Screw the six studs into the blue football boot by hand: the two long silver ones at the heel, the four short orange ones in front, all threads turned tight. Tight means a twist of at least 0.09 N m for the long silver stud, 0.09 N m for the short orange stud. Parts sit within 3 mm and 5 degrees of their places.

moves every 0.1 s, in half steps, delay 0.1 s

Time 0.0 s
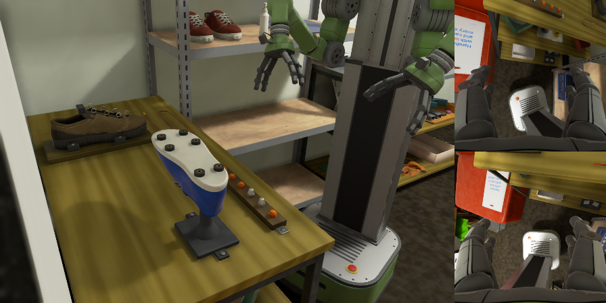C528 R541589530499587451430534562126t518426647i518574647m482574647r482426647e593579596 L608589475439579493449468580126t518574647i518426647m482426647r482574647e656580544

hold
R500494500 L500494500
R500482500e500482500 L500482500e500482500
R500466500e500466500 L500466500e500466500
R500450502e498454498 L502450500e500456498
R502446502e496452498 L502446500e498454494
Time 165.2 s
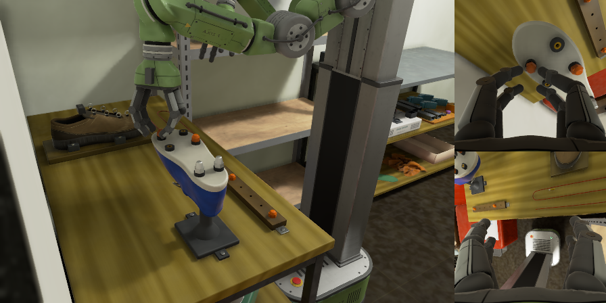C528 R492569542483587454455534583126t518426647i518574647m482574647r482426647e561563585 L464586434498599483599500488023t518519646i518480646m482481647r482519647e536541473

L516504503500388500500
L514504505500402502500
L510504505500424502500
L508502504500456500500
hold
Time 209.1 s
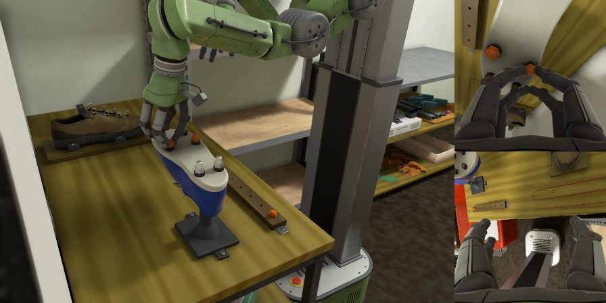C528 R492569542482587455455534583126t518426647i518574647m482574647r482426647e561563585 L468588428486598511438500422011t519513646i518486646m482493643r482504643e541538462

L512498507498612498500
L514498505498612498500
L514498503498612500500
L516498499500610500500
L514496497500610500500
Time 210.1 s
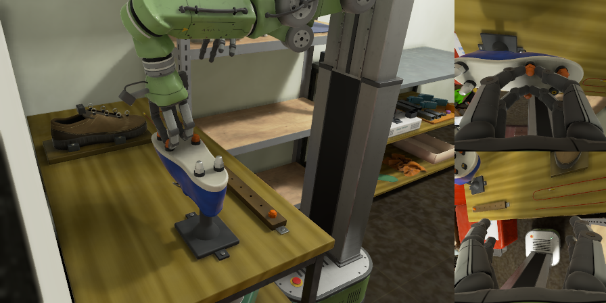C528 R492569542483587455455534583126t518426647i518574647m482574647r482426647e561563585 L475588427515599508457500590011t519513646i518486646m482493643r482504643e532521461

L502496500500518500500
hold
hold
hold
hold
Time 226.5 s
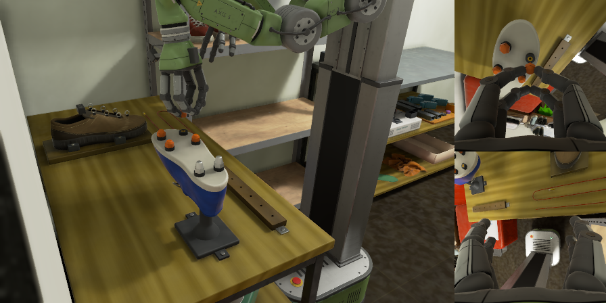C528 R491569542483587454455534583126t518426647i518574647m482574647r482426647e561563585 L479579443514598490557500582011t519513646i518486646m482494643r482507643e540538475

L502528500e504508500
L504524500
L504514500
L502508502
L502508502
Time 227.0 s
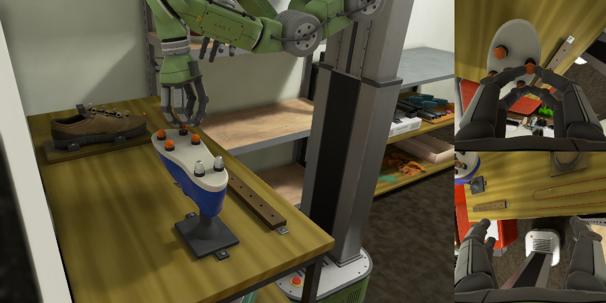C528 R492569542483587454455534583126t518426647i518574647m482574647r482426647e561563585 L479585443515598490557499582011t519513646i518486646m482494643r482507643e541541475

L502506502
L502504500
hold
hold
hold
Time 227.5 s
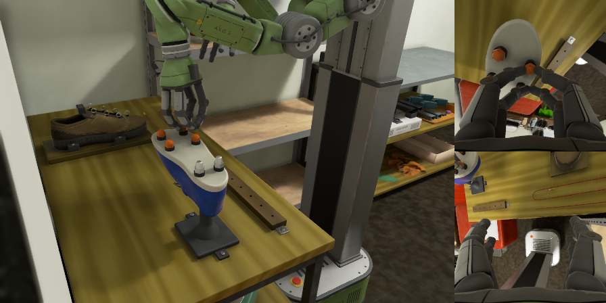C528 R492569542482587454455534583126t518426647i518574647m482574647r482426647e561563585 L479587443514598490557500582011t519513646i518486646m482494643r482507643e541542475

L500500498500516500500
L498500496500538500500
L494500494500570502500
L492500492500596502500
L488500495500610500500
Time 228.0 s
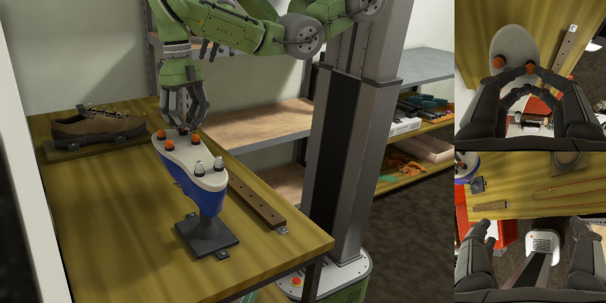C528 R492569542482587454455534583126t518426647i518574647m482574647r482426647e561563585 L478587442508599486587500549011t519513647i518486646m482494643r482507643e543543476

L488500497498614500500
L486500499498614500500
L486500501498612502500
L486498505500612502500
L488500507500612500500
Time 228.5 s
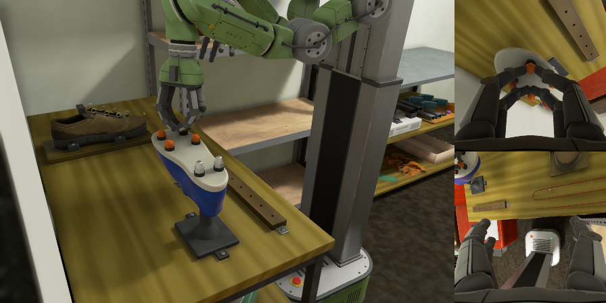C528 R492569542483587454455534583126t518426647i518574647m482574647r482426647e561563585 L474587441493599485592500461011t519513647i518486646m482494643r482507643e547545478

L490500509498612500500
L491500511498612502500
L495500512498612502500
L497500514498612500500
L499500514498612500500
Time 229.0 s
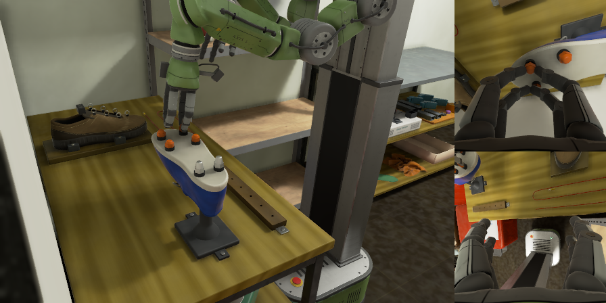C528 R492569542482587454455534583126t518426647i518574647m482574647r482426647e561563585 L472587445483598497516500401011t519513646i518486646m482494643r482507643e551546476

L501500514500612500500
L505500514500612500500
L507500512500612500500
L509500512500612500500e485466489
L513500509498612500500
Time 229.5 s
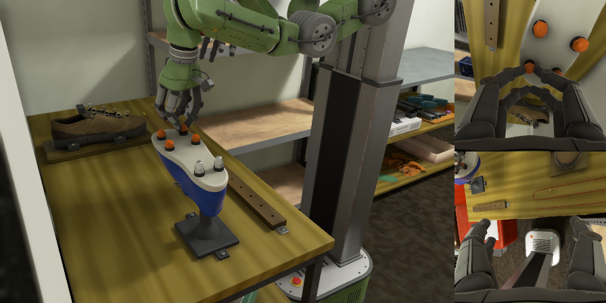C528 R492569542482587454455534583126t518426647i518574647m482574647r482426647e561563585 L473587448488598513426500433011t519512646i518485646m482494643r482507643e548541473

L514500507498612500500
L514500505500612500500
L514500501500612500500
L514500499500614500500
L514500495498614500500
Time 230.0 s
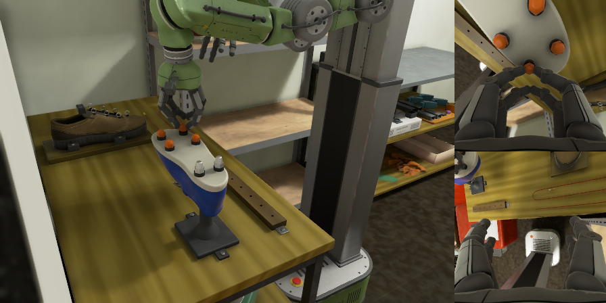C528 R492569542482587454455534583126t518426647i518574647m482574647r482426647e561562585 L477587450504598517404499526011t519512646i518485646m482494643r482507643e544532472

L514500493498610500500
L510500491498600500500
L508500492500584500500
Re500502500 L504498496500550498500e494478502
Li501518493m500507497r500492497
